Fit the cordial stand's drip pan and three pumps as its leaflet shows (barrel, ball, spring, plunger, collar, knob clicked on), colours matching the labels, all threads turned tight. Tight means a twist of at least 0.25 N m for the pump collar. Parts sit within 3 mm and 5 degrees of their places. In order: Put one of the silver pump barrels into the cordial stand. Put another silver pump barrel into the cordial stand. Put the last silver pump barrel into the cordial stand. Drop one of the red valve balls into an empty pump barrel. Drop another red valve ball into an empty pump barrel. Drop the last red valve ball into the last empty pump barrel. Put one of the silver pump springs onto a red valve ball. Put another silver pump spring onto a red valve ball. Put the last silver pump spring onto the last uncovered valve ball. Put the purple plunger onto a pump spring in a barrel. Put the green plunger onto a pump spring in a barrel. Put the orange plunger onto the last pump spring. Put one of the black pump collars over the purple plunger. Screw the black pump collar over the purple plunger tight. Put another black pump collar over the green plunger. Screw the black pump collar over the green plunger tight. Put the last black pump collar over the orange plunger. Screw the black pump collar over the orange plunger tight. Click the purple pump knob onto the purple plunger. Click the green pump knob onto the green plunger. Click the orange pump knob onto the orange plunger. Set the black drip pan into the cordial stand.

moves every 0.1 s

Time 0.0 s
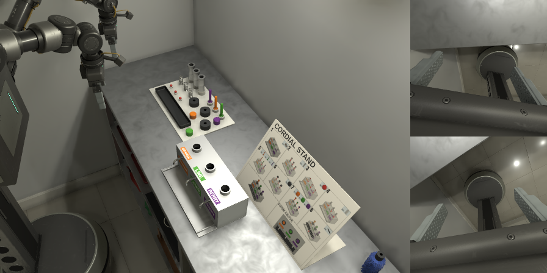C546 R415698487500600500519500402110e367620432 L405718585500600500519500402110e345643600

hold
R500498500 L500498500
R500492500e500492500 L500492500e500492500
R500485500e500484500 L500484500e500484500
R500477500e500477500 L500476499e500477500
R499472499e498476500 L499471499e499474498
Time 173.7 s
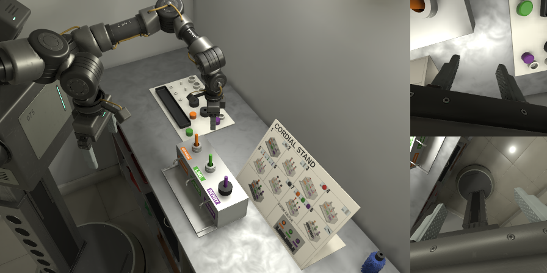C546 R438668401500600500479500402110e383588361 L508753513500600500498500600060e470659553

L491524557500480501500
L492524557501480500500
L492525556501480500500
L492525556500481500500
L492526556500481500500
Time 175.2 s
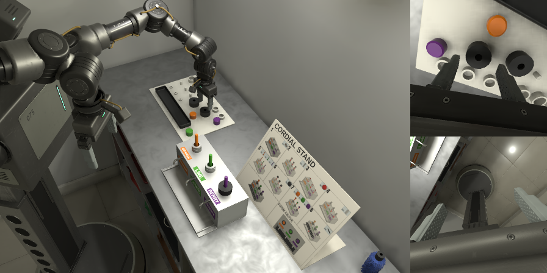C546 R438668401500600500478500402110e383588361 L501777566500600500439500579060e451677583

L500510500
L500520500
L500528500
L500527500
L500521500e504507494
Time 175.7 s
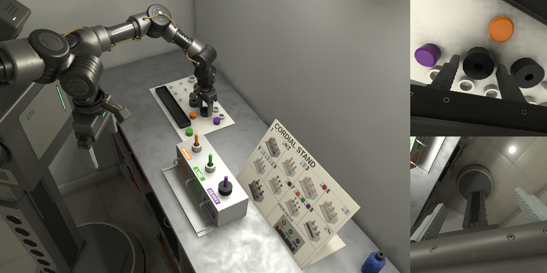C546 R438668402500600500479500402110e383588361 L501787567500600500439500579060e453681581

L500513500e505503495
Le502502498
hold
hold
L500500500500500500474
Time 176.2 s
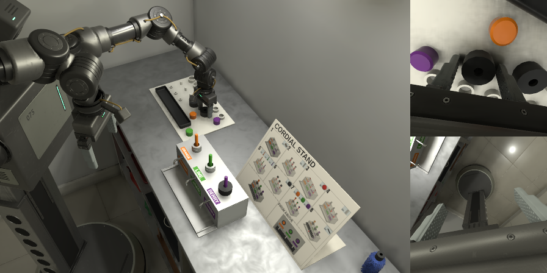C546 R438668402500600500479500402110e383588361 L501790566500600500439500579060e453683580

hold
L500500500
hold
hold
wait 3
L500489499500499500500
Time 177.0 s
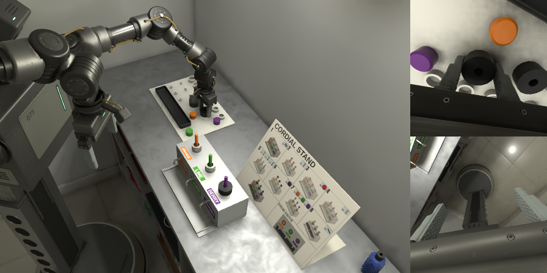C546 R438668402500600500479500402110e383588361 L501790567500600500439500579048e454683580

L500477495500497500500
L502465484500491500500
L503462471500485500500
L504464461500481500500
L505468457500479501500
